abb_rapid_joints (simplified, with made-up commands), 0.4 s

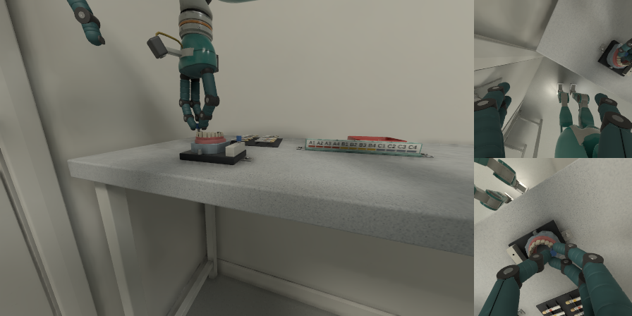R joints 131 36 -82 79 106 -90 32, 527 31 73, 0 1 -100, 78 63 1, 0, tips 0 -10 144, 12 8 147, -12 0 144. L joints 162 -17 111 106 61 100 -146, 452 231 192, 0 0 -100, 0 -100 0, 126, tips 0 75 145, 12 -74 147, -12 -74 147. Torso joints 368. Base. Camera 186 -10 80, 96 -10 -24, -11 -99 0
T_ROB_R: MoveAbsJ [130.5,36.0,-81.8,78.9,105.8,-89.6,31.9], v10, fine, tool0;
T_ROB_R: g_MoveTo 0.0;
T_ROB_R: Set_thumb [0.0,-10.2,144.3];
T_ROB_R: Set_index [11.5,7.8,146.8];
T_ROB_R: Set_middle [-11.5,0.0,143.6];
T_ROB_L: MoveAbsJ [162.2,-16.6,110.8,106.4,61.5,99.7,-146.3], v10, fine, tool0;
T_ROB_L: g_MoveTo 126.1;
T_ROB_L: Set_thumb [0.0,75.1,145.5];
T_ROB_L: Set_index [11.5,-74.1,146.5];
T_ROB_L: Set_middle [-11.5,-74.1,146.5];
Set_torso [367.7];
Set_base [0.0,0.0,0.0];

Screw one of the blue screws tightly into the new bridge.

T_ROB_R: MoveAbsJ [133.3,36.9,-86.1,80.1,109.2,-86.9,86.7], v50, fine, tool0;
T_ROB_R: Set_thumb [0.0,-2.2,140.7];
T_ROB_R: Set_index [11.5,-3.2,141.8];
T_ROB_R: Set_middle [-11.5,-1.4,143.0];
T_ROB_L: MoveAbsJ [162.2,-16.7,110.7,106.4,61.4,99.8,-146.2], v10, fine, tool0;
Set_base [0.1,0.0,0.0];
